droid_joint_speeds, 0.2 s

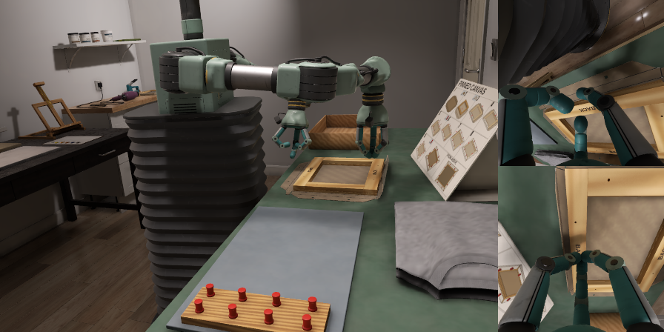R joints 84 13 -89 76 -130 107 70, 556 -37 87, -1 0 -100, -76 65 0, 1, tips 0 -8 146, 8 4 146, -6 5 146. L joints 58 34 -72 135 -141 114 137, 305 71 61, -12 -24 -96, 17 95 -26, 10, tips 0 0 147, 17 -10 108, -17 -10 108. Torso joints 374. Base. Camera 440 -1264 441, -20 93 -29, 98 19 -8

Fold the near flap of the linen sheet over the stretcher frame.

[-0.17, -0.29, -0.04, -0.47, -0.04, -0.20, -0.07, 0.99, 0.000, 0.000, 0.000, 0.000, 0.000, 0.000, 0.000, 0.000, 0.000, -0.12, 0.02, -0.08, -0.06, -0.12, -0.10, -0.04, 0.93, 0.000, 0.000, 0.000, 0.000, 0.000, 0.000, 0.000, 0.000, 0.000, 0.000, 0.000, 0.000, 0.00]
